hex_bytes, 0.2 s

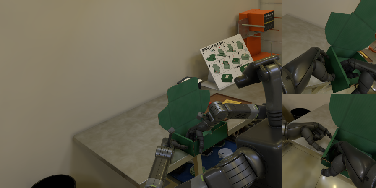R 120 885 1382, -24 91 -33, -66 10 75, 49, tips 15 3 124, 14 90 126, 6 44 74, -10 40 66, -21 39 59. L 61 865 1406, 70 46 55, 62 0 -79, 41, tips 11 -9 124, 13 -85 126, 6 -44 68, -10 -41 61, -21 -40 55. Base. Camera 914, -6 38 92, 99 14 0

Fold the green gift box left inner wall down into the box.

7F08417F78008008007D480080080080080080080080080080080080080080080080D7C281480080080081980080080080080080080080181880A7FF8187FD7FC811800800800
